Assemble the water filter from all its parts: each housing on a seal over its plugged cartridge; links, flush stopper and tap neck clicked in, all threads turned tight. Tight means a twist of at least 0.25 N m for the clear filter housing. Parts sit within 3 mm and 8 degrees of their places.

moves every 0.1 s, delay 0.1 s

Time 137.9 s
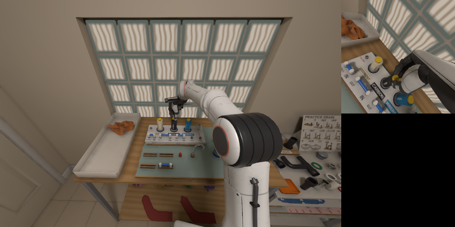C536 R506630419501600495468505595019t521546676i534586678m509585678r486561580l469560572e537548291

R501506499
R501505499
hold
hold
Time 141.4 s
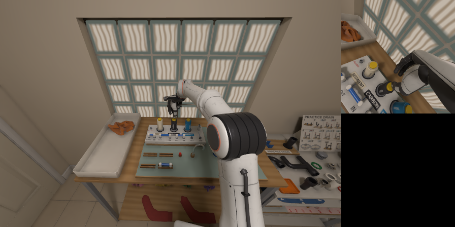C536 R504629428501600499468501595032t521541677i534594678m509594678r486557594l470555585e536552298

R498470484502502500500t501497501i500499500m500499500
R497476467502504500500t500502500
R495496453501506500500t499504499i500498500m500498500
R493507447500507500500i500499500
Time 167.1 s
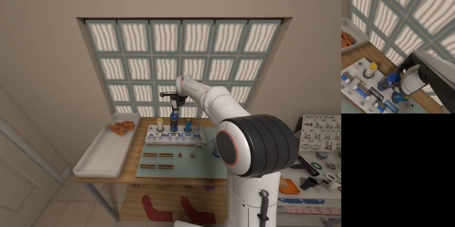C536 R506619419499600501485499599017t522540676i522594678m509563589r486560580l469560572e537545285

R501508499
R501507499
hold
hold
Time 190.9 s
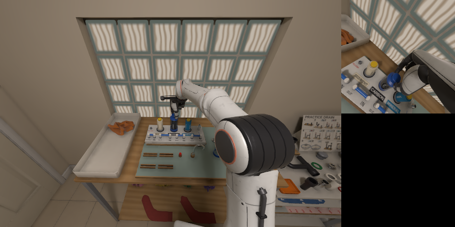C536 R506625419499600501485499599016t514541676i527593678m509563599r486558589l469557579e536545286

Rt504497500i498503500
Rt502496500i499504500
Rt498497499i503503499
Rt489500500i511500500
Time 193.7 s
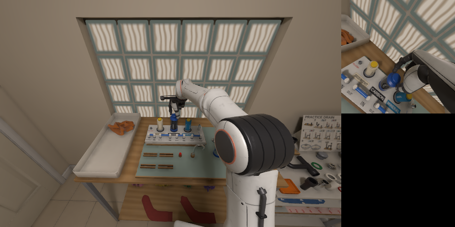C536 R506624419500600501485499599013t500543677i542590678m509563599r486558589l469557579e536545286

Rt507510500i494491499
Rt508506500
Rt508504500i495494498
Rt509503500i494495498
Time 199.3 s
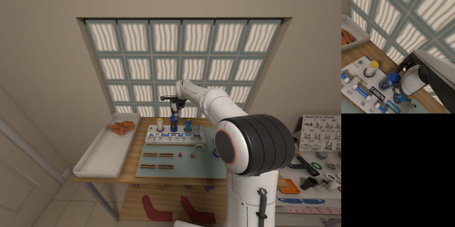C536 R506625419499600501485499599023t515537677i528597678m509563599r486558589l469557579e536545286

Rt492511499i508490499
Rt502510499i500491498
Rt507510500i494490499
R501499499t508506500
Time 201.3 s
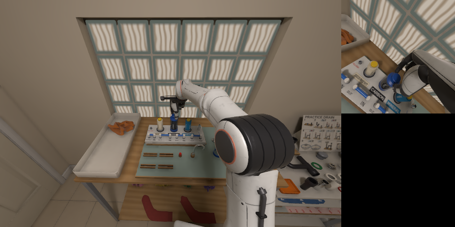C536 R506625419499600501485499599021t510537677i533596678m509563599r486558589l469557579e536545286

R501499498t498510499i503491499
Rt505510500i495491499
Rt507509500i493491499
Rt508505500i495493499
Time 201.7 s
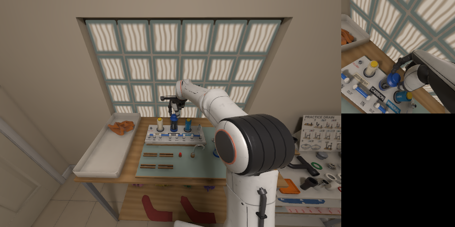C536 R506625419499600501485499599004t500549676i543585677m509563599r486558589l469557579e536545286

Ri495494498
Rt510503500i495495498
Rt510503499i493496497
Rt512503499i492496498
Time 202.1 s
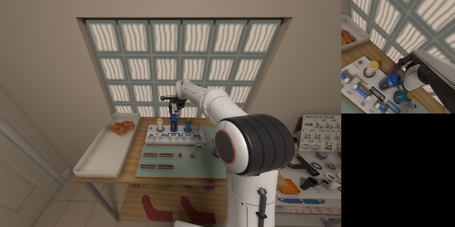C536 R506625419499600501485499599006t502548676i540586678m509563599r486558589l469557579e536545286

Rt513504498i492496497
Rt513505499i492495498
Rt512506498i493494497
Rt510507498i494493498
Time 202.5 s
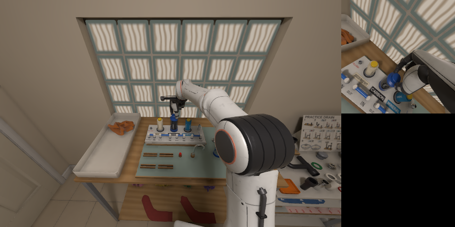C536 R506625419499600501485499599014t510543676i532592678m509563599r486558589l469557579e536545286

Rt504497500i497502500
Rt502495500i500504500
Rt501495500i502504500
R501499499t495499500i507501500
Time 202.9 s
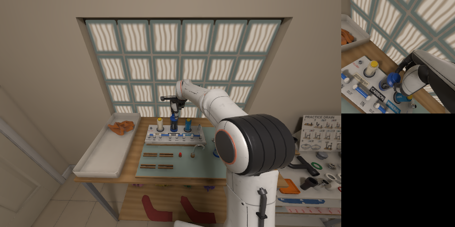C536 R506625419499600501485499599019t515539676i527595678m509563599r486558589l469557579e537545286

Rt488504500i512496500
Rt484509500i514492500
Rt488510500i511490500
Rt496509500i504491499
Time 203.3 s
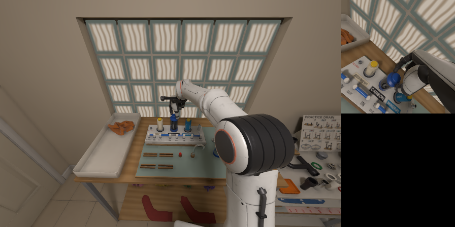C536 R506625419499600501485499599017t504540676i539593678m509563599r486558589l469557579e536545286

Rt504509500i498491499
Rt507510499i494491498
Rt508506500
Ri495494498
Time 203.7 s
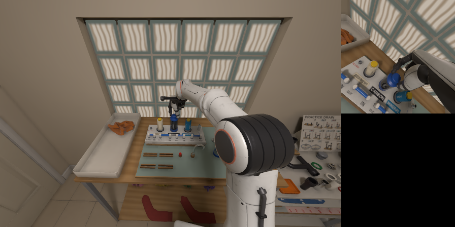C536 R506625419499600501485499599003t501550676i543585678m509563599r486558589l469557579e536545286

Rt507504500
Rt508504500i496494498
Ri496495498
Rt509504500i496495498
Rt509504500i495495498
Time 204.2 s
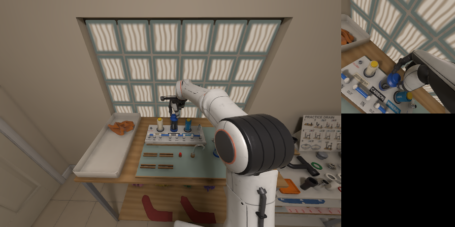C536 R506625419499600501485499599004t501549676i541585678m509563599r486558589l469557579e536545286

hold
Rt509504500i496495498
Rt503498500i500501500
Rt501496500i502503500
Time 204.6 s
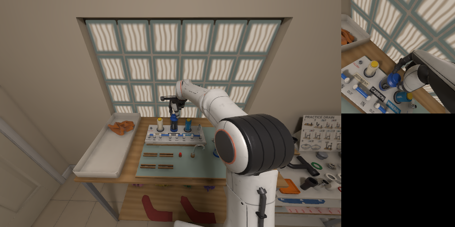C536 R506625419499600501484499599006t501548676i538587678m509563599r486558589l469557579e537545286

Rt500495501i503504500
Rt498497501i503502500
Rt497500500i503500500
Rt496503500i504497500
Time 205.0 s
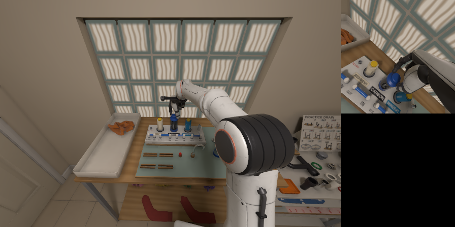C536 R506625419499600501485499599013t502543676i541591678m509563599r486558589l469557579e536545286

Rt496504500i503496500
Rt499504500i501496500
Rt504507500i497494499
Rt507509499i494491498
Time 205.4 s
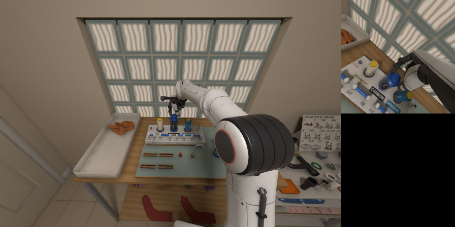C536 R506625419499600501485499599008t497546677i545588678m509563599r486558589l469557579e536545286

Rt508509499i494491498
Rt507504500i496494499
Ri496494498
Rt507503500
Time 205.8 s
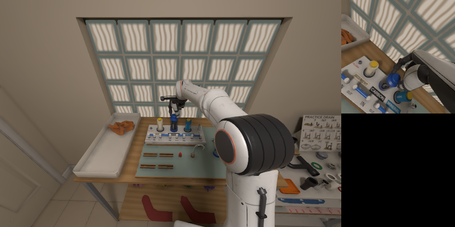C536 R506625419499600501485499599002t501551676i542585678m509563599r486558589l469557579e536545286

Ri496494498
hold
Rt508504500i496494498
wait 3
Rt505503500i498496498
R501498498500501499500t501498501i501501500
Rt499495501i503504500
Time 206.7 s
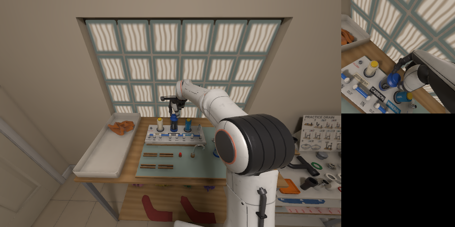C536 R506625419499600501484499599003t500550675i540586678m509563599r486558589l469557579e537545286

R501498499t501493501i500505500
Rt508491500i494508500
Rt515490500i485508500
Rt519492500i482507500
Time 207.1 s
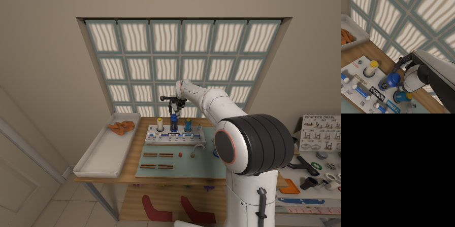C536 R506625419500600501485499599013t502544676i540592678m509563599r486558589l469557579e536545286

Rt498501500i501499500
Rt502500500i498500500m500499504r500500502l500499501
Rt505498500i495500500m500499506r500499504l500500502
Ri492502500l500500502
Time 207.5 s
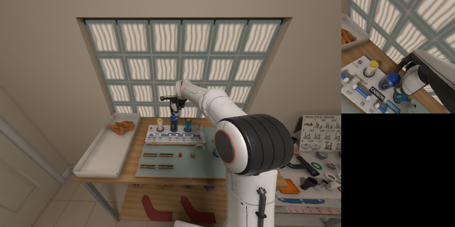C536 R506625419500600501485499599019t511539676i532596678m509562600r486558589l469557579e536545286

Rt506500500i494500500r500499503l501499505
R501497498t502504500l501498504
Rt501512498i499492498m500500497r500500498l501499500
Rt500503500i499496500m499500500r499500500l500500501
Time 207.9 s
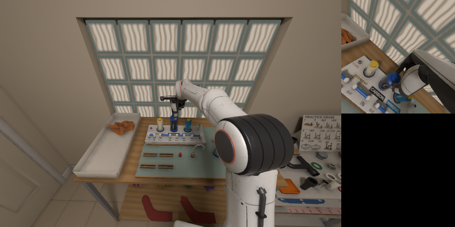C536 R506625419500600501485499599021t521537676i522597678m509562605r486557594l470556584e536545286

Rt500498500i499500500
Rt501510498i501491498m499500500r500501500l501500500
Rt502522494i503479494m500500496r500500496l501501496
Rt503531490i505471490
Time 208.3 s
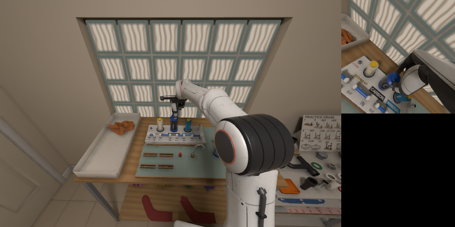C536 R506625419500600501485499599017t521540676i522594677m508561604r486557593l470556584e536545286

Ri504473491m501500495r500500496l501501496
Ri504472491m500500495r500500496l501501497
Rr500501496l501501497
Rm500500496r500501496l500500497
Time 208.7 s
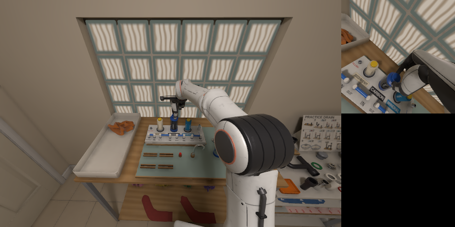C536 R506625419500600501485499599015t522541676i522593677m509561598r486557588l470557579e536545286

Rm500500496r500501496l500500497
hold
R501498499500501500500m500501496r500501496l500501497
R501498499500506500500
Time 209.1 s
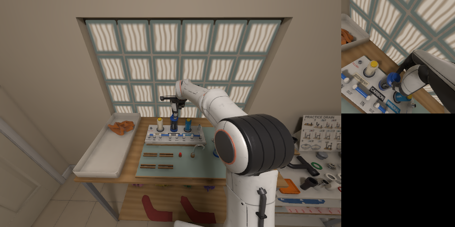C536 R506625419500600501486499599015t521541676i521593677m509561593r486558583l470558575e536545286

R501499499500512500500
R501499498500516500500m500502498r499502498l500501498
R501499498500516500500
R501499498500516499500t508529491r499502499
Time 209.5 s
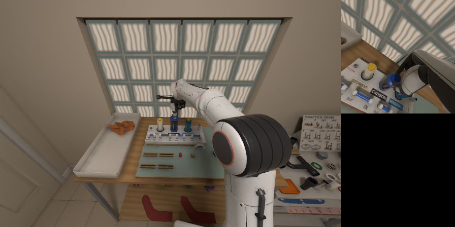C536 R506625419499600501504499600016t517541676i522593677m509564590r486559580l469559573e535545286

R501499498500516499500
R502499499500516499500
R501499499500495500500t512529491
hold
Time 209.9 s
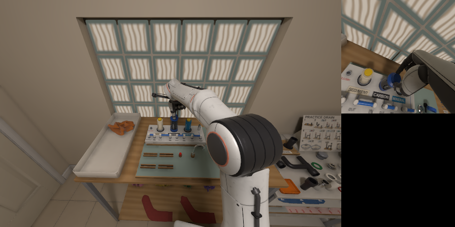C536 R506625419500600501523499597016t514542675i523593677m509564589r486560580l469559572e533546287

hold
R501499498500500500500
hold
R501499498500502500500t511530490i503474491
R501499499500504500500
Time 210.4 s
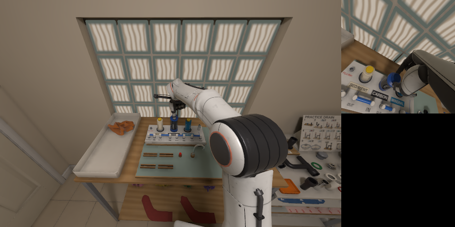C536 R506625419500600501513499599016t518541676i522593677m509564589r486560580l469559572e534545286

R501499499500506500500
R501499498500506500500
R501499498500506500500t513530490
R501499499500500500500
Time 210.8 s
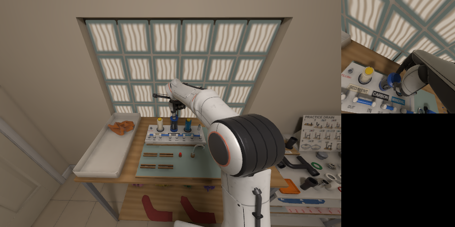C536 R506625419500600501519499598016t516541676i522593677m509564589r486560580l469559572e533546286

hold
Rt515530490
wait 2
Rt514529491i503476492
Rt507514497i501488497
R501500498t500499500i500500501
R501499498i500501500
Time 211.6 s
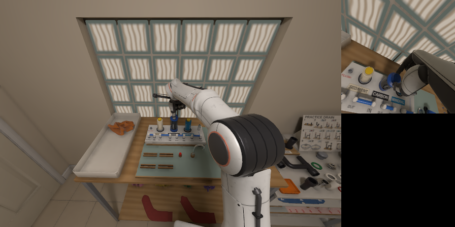C536 R506625419500600501518499598017t517541676i522593677m509564589r486560580l469559572e533546287

Rt501498500i500501500
R501499499t501498500i500501499
R501498499t501497500i500503500
Rt503492500i500507500m500498507r500497504l500499502
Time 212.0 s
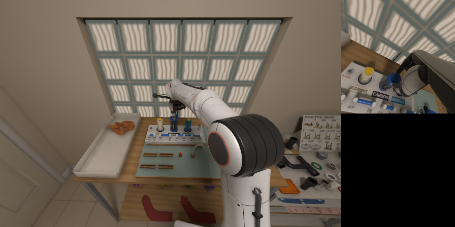C536 R506625419500600501519499598021t517538676i522595677m509564589r486560580l469559572e533546287

Rt503494500m500499508r500497509l501497508
Rt503496500i499503500m500499508r500497509l501498505
Rm500500508r500499504l501498508
R501496498t501500501m500499507r500500503l501499506
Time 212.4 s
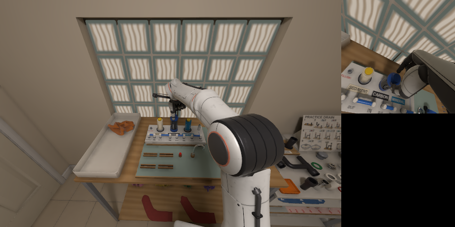C536 R506624419500600501519499598030t520532676i521602678m509563597r486557588l469557578e533546287

R501487496m500500503r500500503
R502477493500499500500t501501500i500499500m500500504r500500505
R503476485501494500500t501504499i501497500m500500502
R505483477501489500500t502513497i502488498m500500499r500501499l501500498
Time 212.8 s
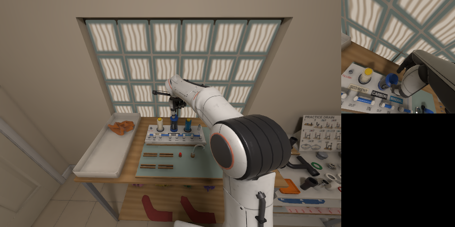C536 R506618417500600502518499598029t521532677i521601678m509562604r486557592l470556584e534545285

R507490470501485500500t500501500i500497500m499500501r500500501l500500501
R508494465500483501500t501509499i501491499m500500499r500501499l500500499
R508500462500483501500t499495502i499503502m500500503r500500502l500500501
R508504461500483500500t500504500i500496500m500500501r500501500
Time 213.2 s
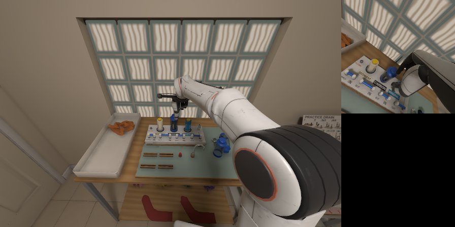C536 R508615404499600503494497600017t522540675i523593677m509562604r486557592l469556584e538540272

R508512461500483500500t501516496i502484495m500500497r500500497l501500497
R508520462500483501500t500502500i500497499m499500500r500500501l501500500
R508529464500484501500t500506499i500494499m500500498r500500498l501500498
R508535465499485501500t499493502i498508503m500500503r500500502l500500502
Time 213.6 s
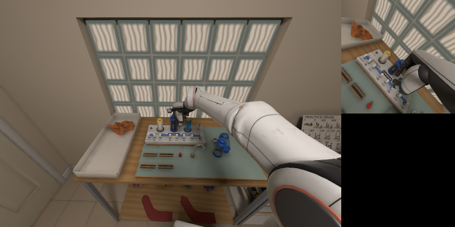C536 R511622388499600504468496595006t522547675i523586676m509562603r486557592l470556583e542537257

R508540466499485501500t500506499i500496499m500500498r500500498l500500499
R507541467500485501500t500497501i499503501m500500502r500500502l500500502
R507538469500485500500t500496501i499503501r500500502
R506535473499486500500
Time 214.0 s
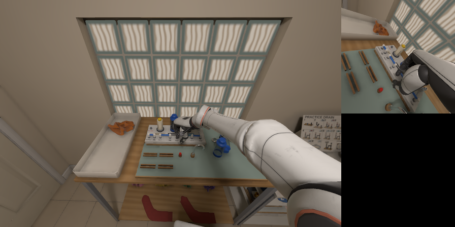C536 R514639373497600504447495585007t522547675i522588677m509561604r486557592l470556583e544536251

R504530482499492500500
R503524490499497500500
R502512496
hold
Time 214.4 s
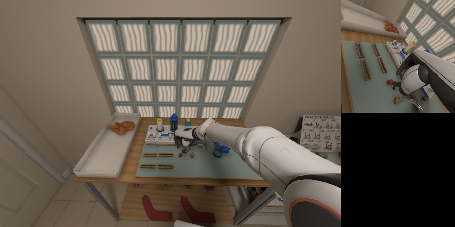C536 R515651367497600504438495578014t522542676i522591678m509561605r486557594l470556585e544536252

hold
R500500499
hold
R500501499
R500506500
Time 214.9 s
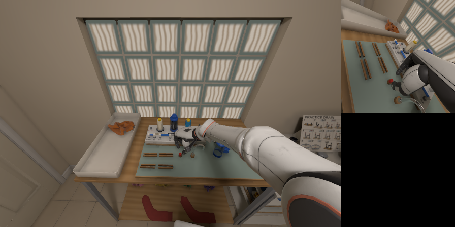C536 R515651367497600503438496579014t522542676i522591678m509561605r486557594l470556585e544536253

R499513500t500501500i500499500
R499518499t500503499i500497499r500500499l500500499
R501518499t500502500i500499500r499500500l501500500
R501516499t500502500i500498500
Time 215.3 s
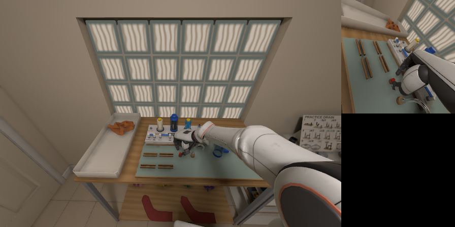C536 R514657367497600503438496579013t522543676i522591678m509561605r486557594l470556584e544537257

R501513499t500505499i501495499m499500497r500500498l501500498
Rt501510498i502490497m499500495r500500496l501500496
R501501499t500499500i501500500m499500501r500500501l500500501
Rt500501500i500499500m500500501r500501500l500500501
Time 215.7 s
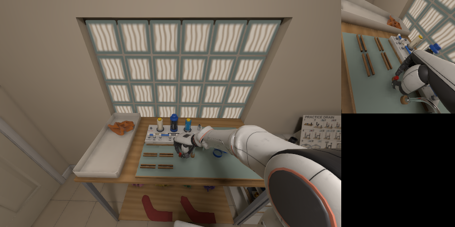C536 R515662367497600503438496578004t522548675i523585677m508562602r486557592l470556583e543537260

Rt500504499i500496499m500500497r500501497l500501497
Rt500508498i500491498m501500495r500500496l501501496
Rt500507498m501500495r500500496l501501496
Rt500507498m500500496r500501496l501501497
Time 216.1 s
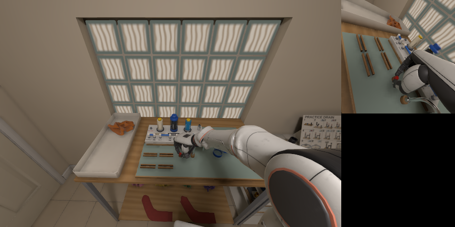C536 R515662367497600503438495578002t522550675i523583676m509562600r486558589l470557580e543537260

Ri501493498m500500496r500501496l501501497
Rm500500496r500501496l500501497
Rt501507499m500500496r500501496l500501497
Ri501493498m500500496r500501496l500501497
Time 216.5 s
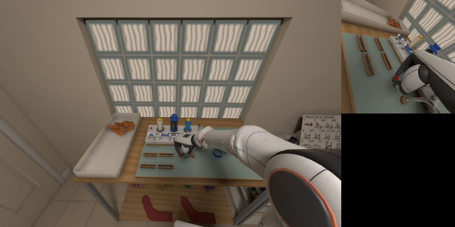C536 R515662367497600504438495578001t521550675i523583677m509562595r486558585l470558577e543537260

R500498499t501508498m500501496r499501496l500501497
R500487500i501492498m500501497r499501497
R497476501t501509498i501491498m500502498r499502498l500501498
R483471508500499500500
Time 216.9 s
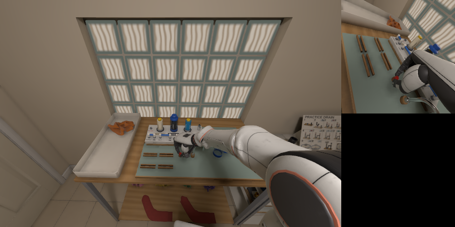C536 R515660367497600504438495578001t522550675i523583677m509563590r486559580l469559573e543537259

R467474515500497500500
R457477520500496500500t501510497i501490497
R455479521500497500500
R455480522500497501500
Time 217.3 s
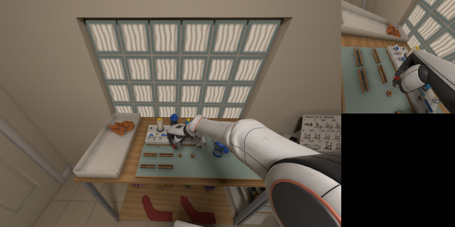C536 R502649373498600503436496576002t521551676i523583677m509564589r485561579l469560572e542537259

R457481525501497501500
R459484530501497501500
R462488534501496502500
R466493540501496502500
